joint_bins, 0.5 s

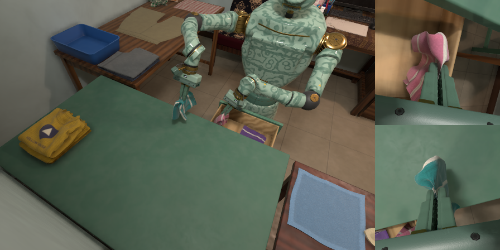R joints 120 36 -99 71 -120 91 12, 717 -267 919, 35 -2 -94, -6 -100 0, 4. L joints 79 5 -75 91 73 -92 -70, 554 -103 757, 33 -34 -88, 0 -93 36, 3. Torso joints 168. Base. Camera 1311 67 1541, -57 -29 -77, -49 87 3

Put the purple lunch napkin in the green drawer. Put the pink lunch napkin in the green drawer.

128 128 128 128 128 128 128 13 106 142 133 132 103 173 106 12 128 128 128 128
